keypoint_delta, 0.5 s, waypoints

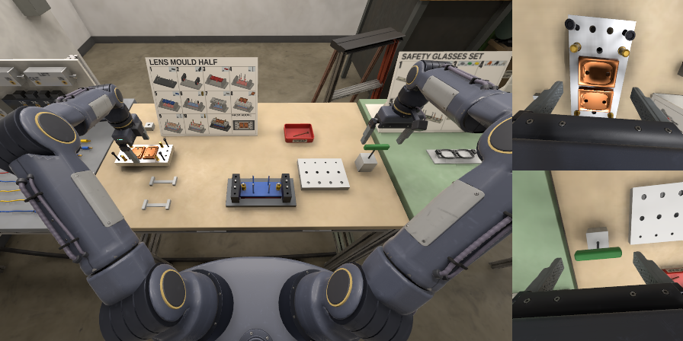R 418 503 474, 0 100 0, -100 0 0, 110. L -436 593 516, 0 100 0, -1 0 100, 106. Base. Head 0 55. Camera 656, 0 82 57, 100 0 0

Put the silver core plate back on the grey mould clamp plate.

R500500500504500501495500501 L501537498 B500500500
